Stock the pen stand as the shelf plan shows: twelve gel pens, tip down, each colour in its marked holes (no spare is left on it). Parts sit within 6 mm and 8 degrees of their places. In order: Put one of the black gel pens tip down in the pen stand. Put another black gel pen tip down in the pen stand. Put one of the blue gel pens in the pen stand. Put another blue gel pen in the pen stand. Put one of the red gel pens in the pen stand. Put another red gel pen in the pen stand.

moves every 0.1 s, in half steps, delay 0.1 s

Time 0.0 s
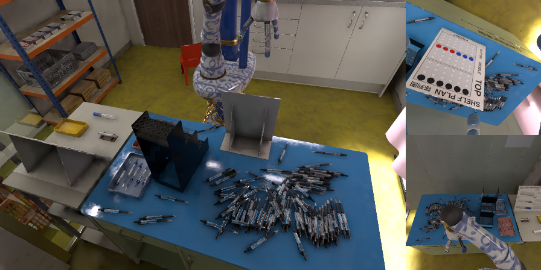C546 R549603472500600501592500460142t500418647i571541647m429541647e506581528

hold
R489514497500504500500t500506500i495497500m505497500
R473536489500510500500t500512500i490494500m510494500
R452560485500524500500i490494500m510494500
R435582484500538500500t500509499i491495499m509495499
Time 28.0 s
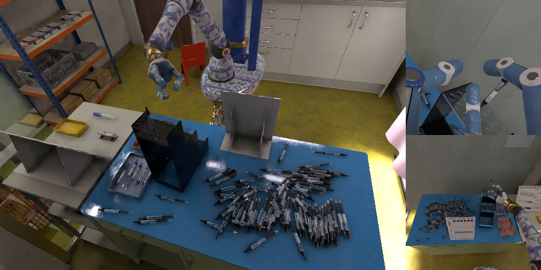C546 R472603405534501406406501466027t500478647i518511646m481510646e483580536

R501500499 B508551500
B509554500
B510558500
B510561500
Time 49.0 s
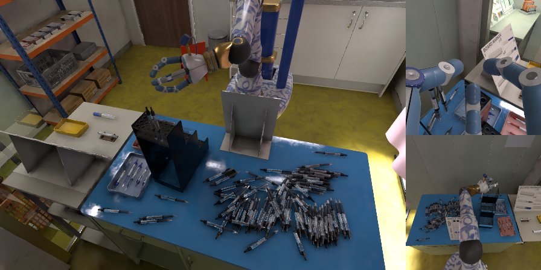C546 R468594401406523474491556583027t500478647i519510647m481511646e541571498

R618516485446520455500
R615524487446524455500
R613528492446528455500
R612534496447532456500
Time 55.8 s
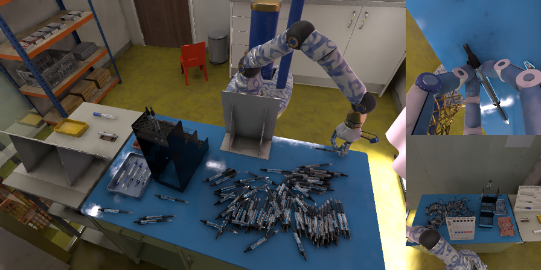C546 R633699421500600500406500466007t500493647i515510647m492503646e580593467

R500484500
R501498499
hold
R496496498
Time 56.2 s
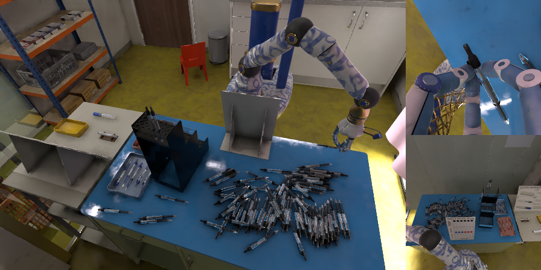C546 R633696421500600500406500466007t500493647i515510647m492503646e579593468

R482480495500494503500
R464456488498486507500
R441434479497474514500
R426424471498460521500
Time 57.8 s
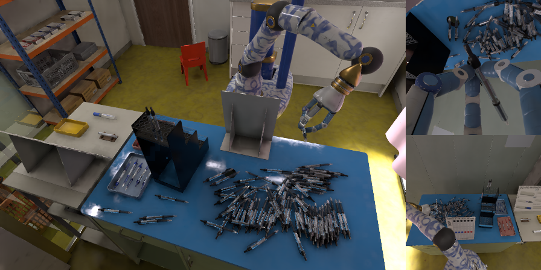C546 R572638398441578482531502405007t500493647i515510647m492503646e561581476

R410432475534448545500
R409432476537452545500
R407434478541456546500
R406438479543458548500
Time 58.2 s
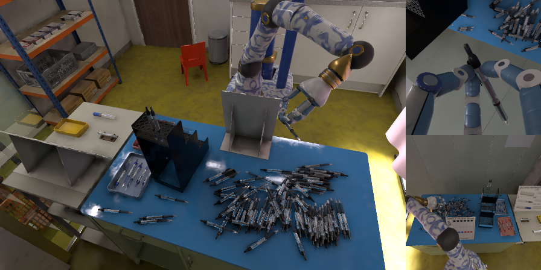C546 R552623393426563478556539427007t500493647i515510647m492503646e557579478

R403442482545462548500
R401444483548466548500
R399446483550468549500
R396450486553472549500
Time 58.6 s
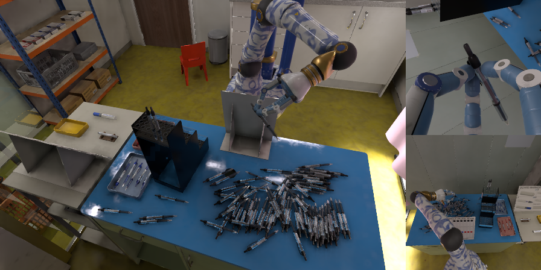C546 R531611389414544475550578463007t500493647i515510647m492503646e553577480

R397454487555476550500
R396460489557480551500
R390464492558484550500
R387466494557488545500
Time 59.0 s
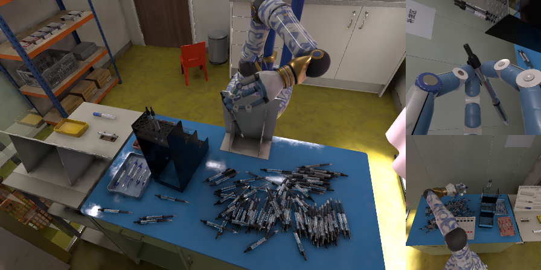C546 R508601387406522476521597506007t500493647i515510647m492503646e549576481

R383472496554494542500
R381476497550496541500
R385486499544498535500
R395492500537500528500
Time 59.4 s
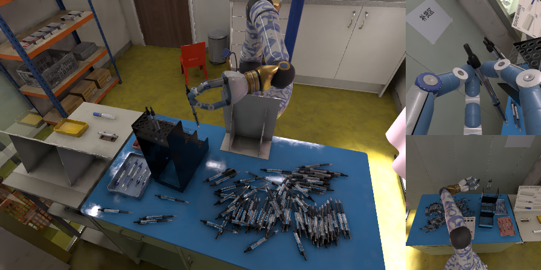C546 R483596386403504478494591542007t500493647i515510647m492503646e544577481

R418500498526500519500
R443506499514500512500
R469506499506500506500
hold
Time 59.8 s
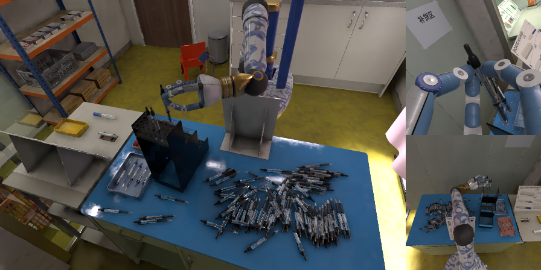C546 R470596386402497479486583553007t500493647i515510647m492503646e541578479

hold
R501500501500498500500
R500500500
hold
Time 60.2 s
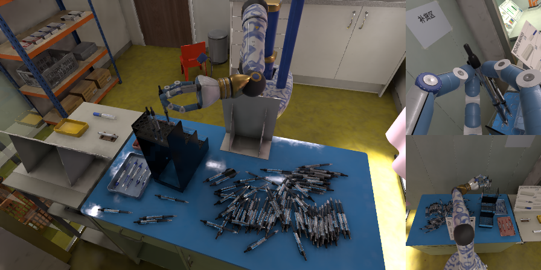C546 R470596386403497478485583553007t500493647i515510647m492503646e541578479

hold
Ri492493496m508499496
R499500493501500501500
R495504477501500504500
R494508467503500506500
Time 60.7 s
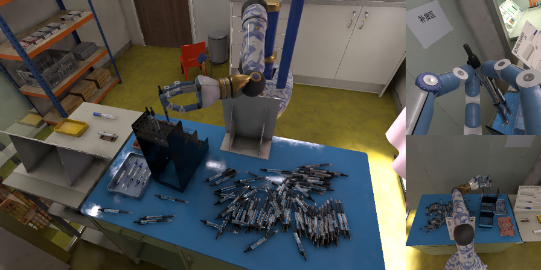C546 R470596385403497478485583554007t500493647i516510647m492503646e540579477

R494510467503500506500
R495510477501500504500
R497510489
R499512496
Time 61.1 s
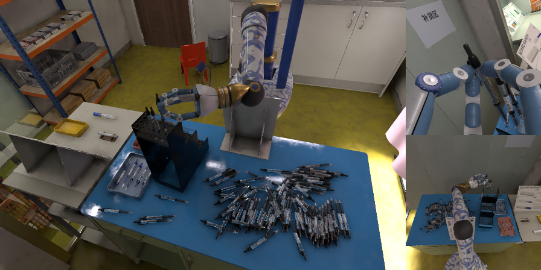C546 R468599379403494478482582555007t500493647i516510647m492503646e539582471

R500514500
R499518501
R499524501
R499530501
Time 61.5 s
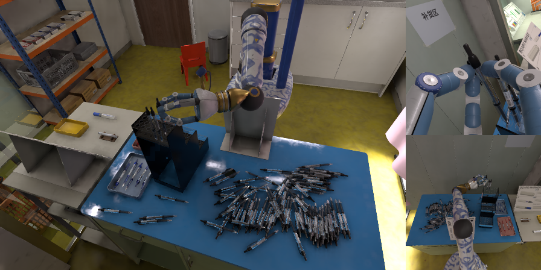C546 R468602379403493478482582555007t500493647i516510647m492503646e539583470

R500532500
R500530500e492508491
R499526499e492506491
R497518500
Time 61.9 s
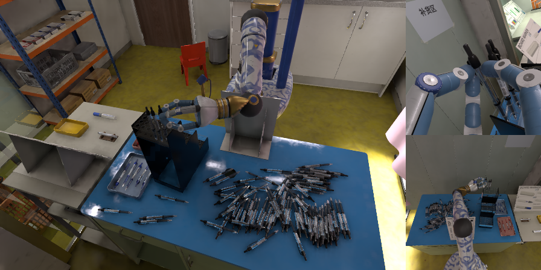C546 R468609379403493478482582555007t500493647i516510647m492503646e538584469

R500510500
R501506501
hold
hold
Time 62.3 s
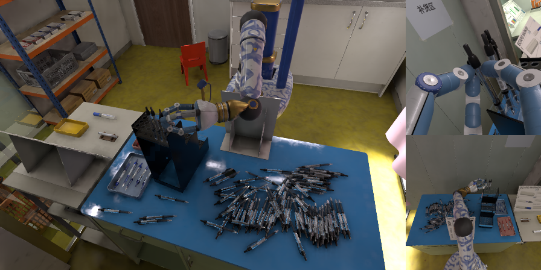C546 R468611379403493478482582555007t500493647i516510647m492503646e538584468

hold
Rt500503498i496497498m504499498
Rt500499500i499500500m501500500
Ri501500500m499501500
Rt500498500i501501500m498501500
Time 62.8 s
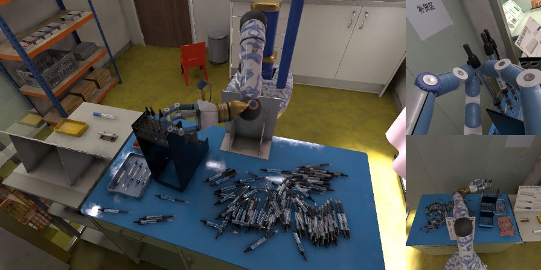C546 R468611379403494478482582555008t500492647i516511647m492504647e538584468

Rt500498500i502501500m498502500
R500500500501500501500t500497500i503501500m497502500
Rt500489500i507503500m492505500
Rt500488500m491505500
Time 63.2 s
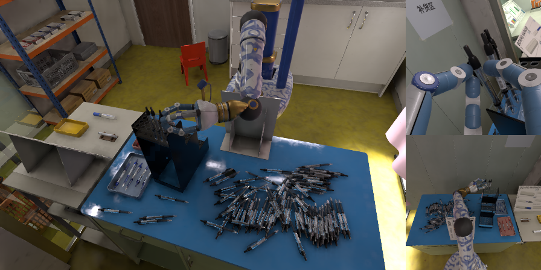C546 R468611379403493478482581555014t500489647i519512647m489505647e538584468

Ri504502500
Ri500500499m496503500
Ri498498499
Ri497498500
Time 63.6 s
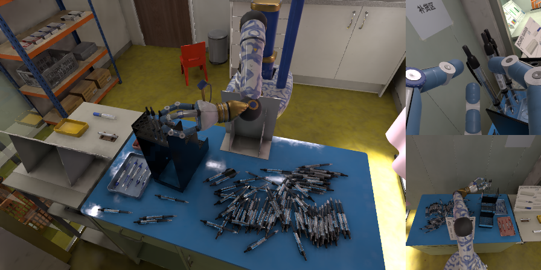C546 R468611379403493478482581555030t500478647i522513646m482510646e538584468

R504496502i496497500
R514488503
R525482506
R531480509
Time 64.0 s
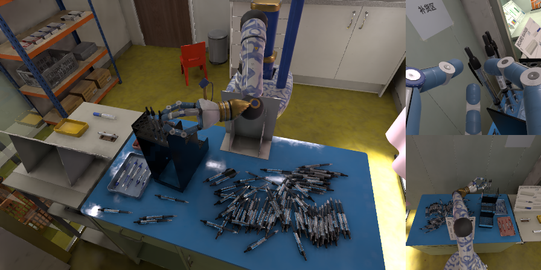C546 R471609379403493478481581555027t500478647i519511646m481511646e539583470

R535478508
R535476508
R527480508
R511492503
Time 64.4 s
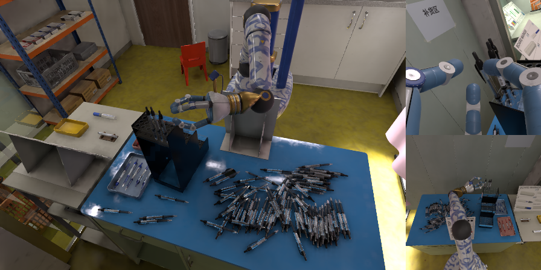C546 R478604381403493477481581555027t500478647i518511646m481511646e542581472

R499500499
hold
hold
hold
R500496500
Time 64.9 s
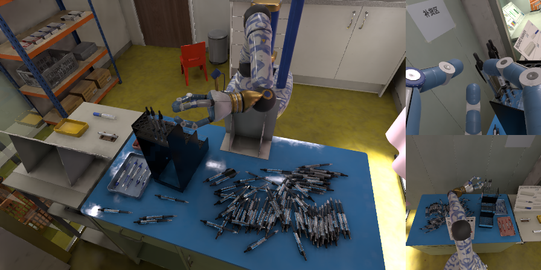C546 R478604381403493478481581555027t500478647i518511646m481511646e542581472

R500484500e497484500
R500466500e497466500
R499452501e500456500
R500448500e501456501
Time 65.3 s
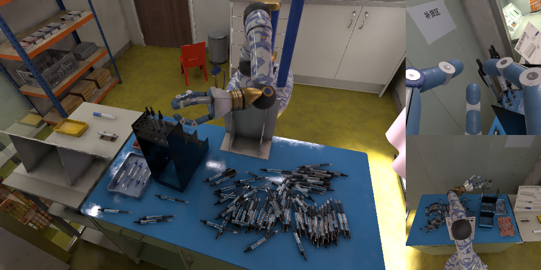C546 R478599381403493478481581555027t500478647i518511646m481511646e542575472

R501450501e500456503
R500456500e500458500
R500458500e500458500
R501466499e500460497
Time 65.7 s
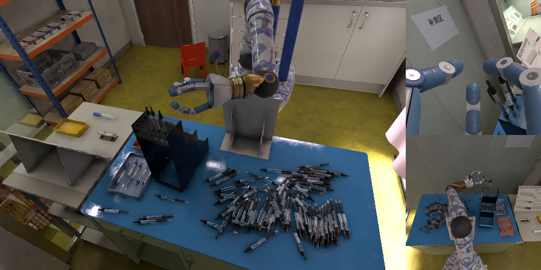C546 R478589381403493478481581555027t500478647i518511646m481511646e542566473

R500482500e499472496
R500496500
hold
hold
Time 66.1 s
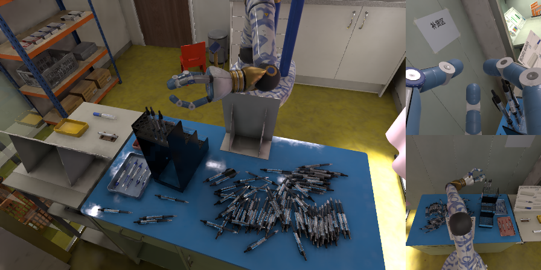C546 R478586381403493478481581555027t500478647i518511646m481511646e542563472

hold
R506514506482504492500
R511530512462508483500
R514542514443516474500
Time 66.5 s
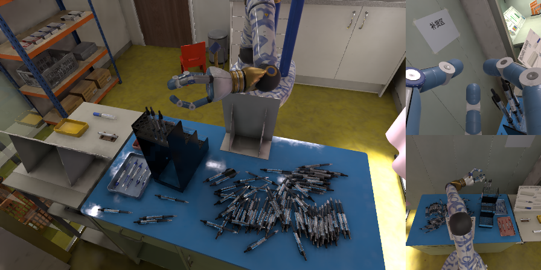C546 R479588382402495480486587548027t500478647i518510646m481511646e542563471

R514548517430524467500
R517550517424530467500
R517548515424534470500
R514544514427538473500
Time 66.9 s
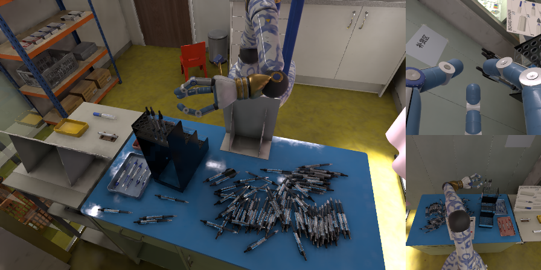C546 R482599386401511497511599499027t500478647i518510646m481511646e542567465

R512542513427540476500
R512540513424542478500
R514538512424544481500
R514540512425546485500
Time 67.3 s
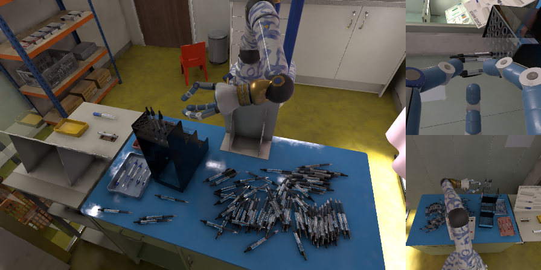C546 R485608389406531514518580442027t500478647i518510646m481511646e541572460

R512542513427548487500
R514544514425550488500
R514544514427552490500
R514544512428552491500
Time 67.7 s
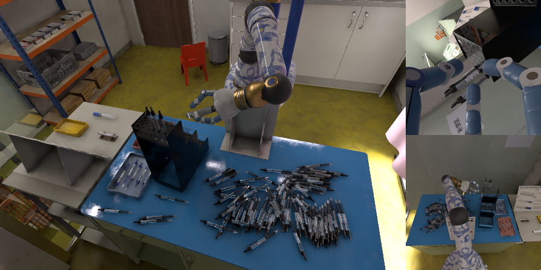C546 R488618393417550524494536407027t500478647i518510646m481511646e540574458

R515546510428554491500
R514548512431556491500
R514550512432556490500
R514554509431558488500e484482524
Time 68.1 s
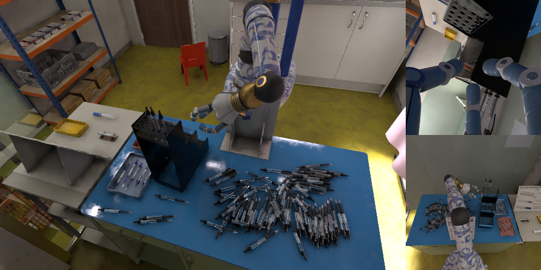C546 R492629395430567525457488411027t500478647i518510646m481511646e539572461

R515556507432560487500e484480526
R513558507437560483500
R513560505440560480500
R511564503443564477500
